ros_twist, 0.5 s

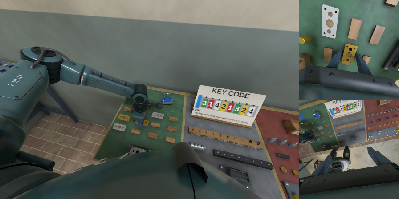R 336 -245 1371, 0 0 -100, 0 -100 0, 110. L 418 138 871, 0 0 -100, -100 0 0, 46. Base. Head 14 48. Camera 106 19 1411, 65 16 -74, 24 -97 0

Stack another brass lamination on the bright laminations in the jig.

right_twist: {linear: {x: 0.000, y: 0.000, z: 0.000}, angular: {x: 0.00, y: 0.00, z: 0.00}}
right_gripper: {position: 0.110}
left_twist: {linear: {x: 0.000, y: 0.000, z: -0.001}, angular: {x: 0.00, y: 0.00, z: 0.00}}
left_gripper: {position: 0.006}
cmd_vel: {linear: {x: 0.000, y: 0.000}, angular: {z: 0.000}}
head: {pan: 0.00, tilt: 0.00}
